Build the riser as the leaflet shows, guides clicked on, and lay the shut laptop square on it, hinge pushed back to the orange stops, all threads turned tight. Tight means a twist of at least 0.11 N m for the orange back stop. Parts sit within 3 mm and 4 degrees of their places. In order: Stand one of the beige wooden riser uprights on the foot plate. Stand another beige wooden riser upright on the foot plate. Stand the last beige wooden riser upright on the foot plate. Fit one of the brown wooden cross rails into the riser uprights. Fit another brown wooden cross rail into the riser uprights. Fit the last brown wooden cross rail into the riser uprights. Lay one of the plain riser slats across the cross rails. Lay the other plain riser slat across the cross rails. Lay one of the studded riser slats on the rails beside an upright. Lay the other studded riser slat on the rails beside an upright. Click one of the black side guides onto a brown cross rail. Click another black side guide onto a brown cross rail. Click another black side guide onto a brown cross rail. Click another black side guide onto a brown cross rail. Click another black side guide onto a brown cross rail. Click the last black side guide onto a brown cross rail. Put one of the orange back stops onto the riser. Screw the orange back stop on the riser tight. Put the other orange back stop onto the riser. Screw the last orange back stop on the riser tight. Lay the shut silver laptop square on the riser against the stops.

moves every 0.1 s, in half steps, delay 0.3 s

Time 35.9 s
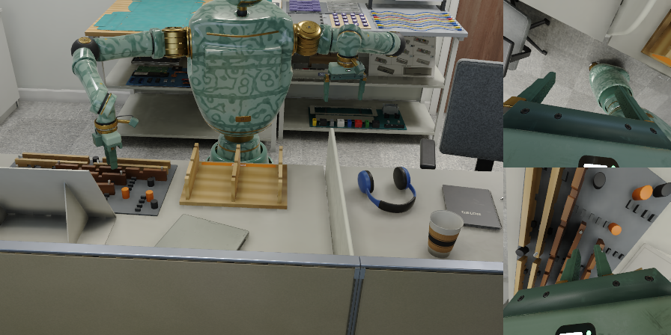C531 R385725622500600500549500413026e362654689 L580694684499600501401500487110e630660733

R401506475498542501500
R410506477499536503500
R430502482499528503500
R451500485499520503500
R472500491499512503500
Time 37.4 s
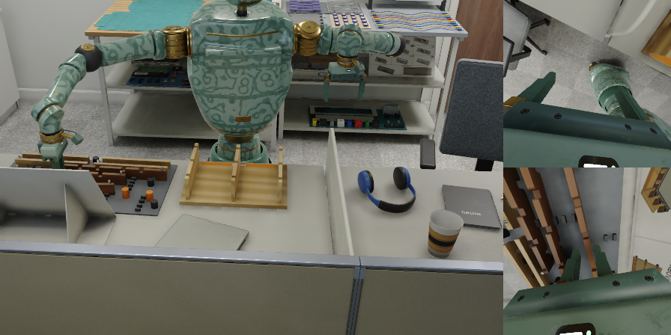C531 R351732614500600500502500400026e366658682 L580694684499600501401500487110e630660732

R500536500
R500520500
hold
R501500502
hold
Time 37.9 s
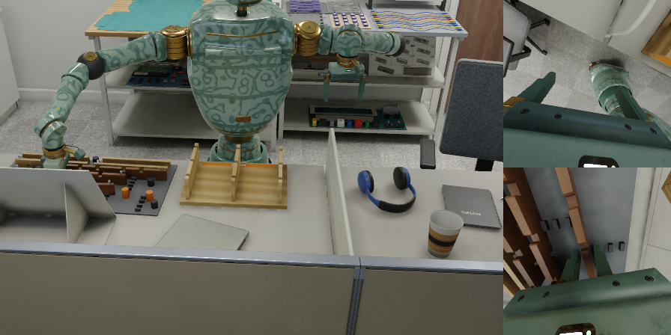C531 R351743613500600500502500400026e368663679 L580694684499600501401500487110e630660732

R498500501500500500474
R498498501
hold
hold
R501494502
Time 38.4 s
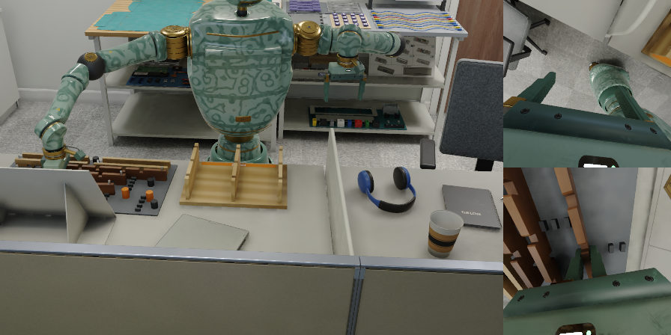C531 R351743613500600500502500400012e368663680 L580694684499600501401500487110e630660732

R501472502e495480504
R503444501
R507414501
R517398503
R543406511
R571426520
